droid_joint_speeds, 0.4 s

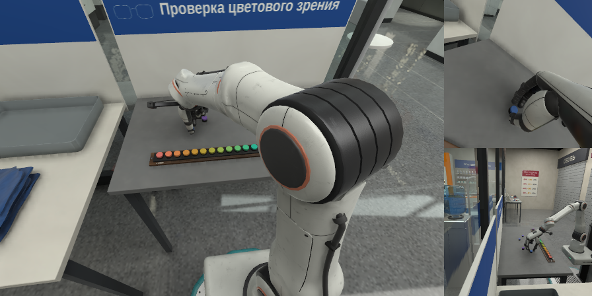R joints -23 9 107 -38 36 34, 644 206 33, 4 -1 -100, 100 0 4, 23, tips 22 44 177, 34 89 178, 9 89 179, -14 57 94, -30 55 85. Torso joints 318. Base. Camera 20 148 564, 67 -8 -73, -11 -99 0

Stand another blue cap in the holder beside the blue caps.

[0.00, 0.02, 0.01, -0.01, -0.03, 0.03, 0.98, -0.001, 0.005, -0.002, -0.001, -0.004, 0.000, 0.000, -0.013, -0.001, 0.000, 0.000, 0.000, 0.000, 0.000, 0.000, 0.000, 0.000, 0.000, 0.000]
